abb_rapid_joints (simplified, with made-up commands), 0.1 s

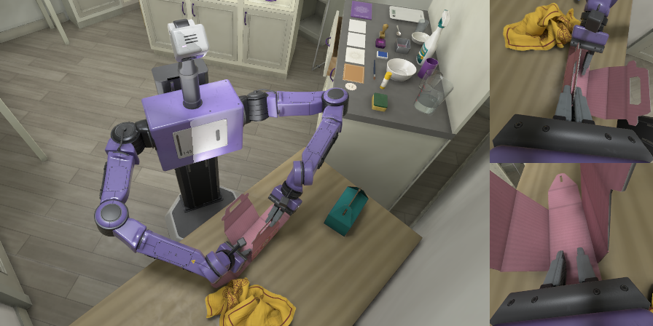R joints 85 25 78 77 116 73 -103, 496 26 840, -32 64 -70, 89 45 0, 24. L joints 118 63 66 120 96 60 -29, 479 131 964, 22 -53 -82, -89 -45 6, 8. Torso joints 682. Base. Camera 867 -153 1916, -55 24 -80, 37 93 3
T_ROB_R: MoveAbsJ [85.3,25.5,78.1,77.3,115.6,72.6,-102.8], v10, fine, tool0;
T_ROB_R: g_MoveTo 23.7;
T_ROB_L: MoveAbsJ [117.5,63.0,66.0,119.6,95.5,59.8,-28.8], v10, fine, tool0;
T_ROB_L: g_MoveTo 8.3;
Set_torso [682.2];
Set_base [0.0,0.0,0.0];

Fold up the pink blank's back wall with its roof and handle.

T_ROB_R: MoveAbsJ [85.1,25.1,77.8,76.9,115.3,72.4,-102.8], v40, fine, tool0;
T_ROB_R: g_MoveTo 23.8;
T_ROB_L: MoveAbsJ [115.3,63.0,67.1,119.3,102.2,61.4,-29.8], v100, fine, tool0;
T_ROB_L: g_MoveTo 9.1;
